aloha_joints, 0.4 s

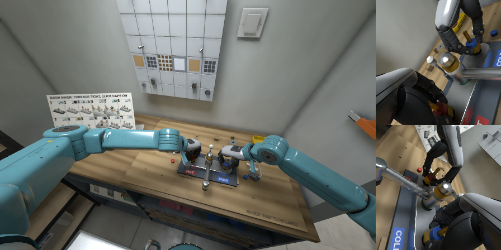R joints 56 36 -65 106 57 -60 2, 468 -72 78, 0 0 -100, 53 85 0, 16, tips 14 31 124, 24 62 126, 6 62 125. L joints 69 38 -85 114 35 -63 55, 468 79 78, 0 0 -100, -88 48 0, 16, tips 15 -30 124, 24 -61 125, 5 -62 125. Torso joints 316. Base. Camera 146 20 578, 72 18 -67, 24 -97 0
[1.200, 0.665, -1.485, 1.988, 0.618, -1.108, 0.953, 0.17, 0.015, -0.030, 0.124, 0.024, -0.061, 0.125, 0.005, -0.062, 0.125, 0.975, 0.632, -1.127, 1.844, 0.999, -1.045, 0.042, 0.17, 0.014, 0.031, 0.124, 0.024, 0.062, 0.126, 0.006, 0.062, 0.125, 0.316, 0.000, 0.000, 0.000]

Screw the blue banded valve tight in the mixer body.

[1.399, 0.697, -1.655, 1.773, 1.368, -0.715, -0.119, 0.00, 0.017, -0.056, 0.114, 0.021, -0.047, 0.121, 0.006, -0.049, 0.119, 0.848, 0.517, -1.079, 1.998, 0.417, -1.409, 0.860, 0.00, 0.019, 0.060, 0.113, 0.021, 0.047, 0.120, 0.006, 0.049, 0.119, 0.315, 0.000, 0.000, 0.000]
